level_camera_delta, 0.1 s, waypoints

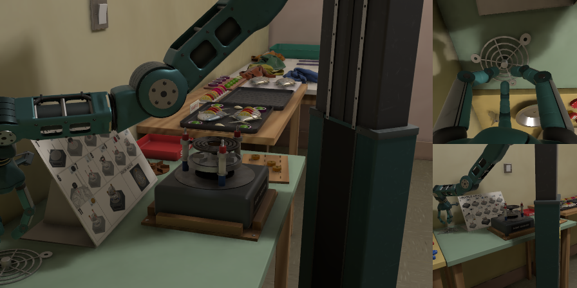R -397 444 843, 0 100 0, 68 0 -73, 25, tips 0 -21 152, 18 11 152, -18 10 152. Base. Camera 517, 0 30 95, 100 -1 0

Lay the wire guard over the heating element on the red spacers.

R500514500500501501499i499500500m500500500 B500500500
